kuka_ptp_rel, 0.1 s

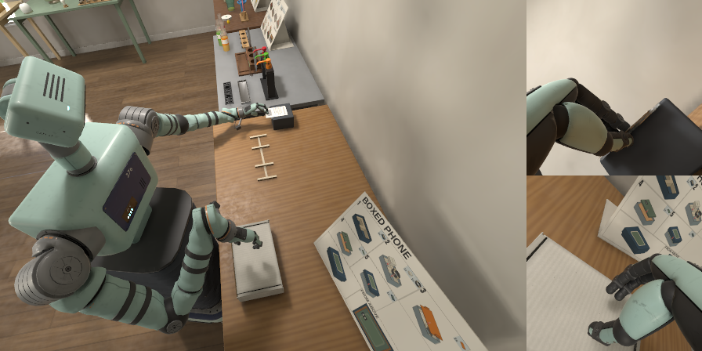R joints 35 12 -37 123 73 -154 114, 397 -43 934, -11 0 -99, 99 4 -11, 38, tips 13 14 104, 18 64 106, 3 66 105. L joints -5 46 22 52 -18 48 38, 387 701 860, 83 19 -53, -51 -11 -85, 1, tips 13 -30 105, 18 -43 106, 3 -44 105. Torso joints 274. Base. Camera 550 -334 1692, -13 59 -79, 99 10 -9

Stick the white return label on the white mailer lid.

R: PTP_REL {A1 -0.05, A2 -0.01, A3 0.01, A4 0.08, A5 0.04, A6 -0.09, A7 0.05}
R: GRIP(39.1)
L: PTP_REL {A1 -1.19, A2 0.21, A3 0.43, A4 2.17, A5 0.58, A6 -1.47, A7 0.95}
L: GRIP(0.0)
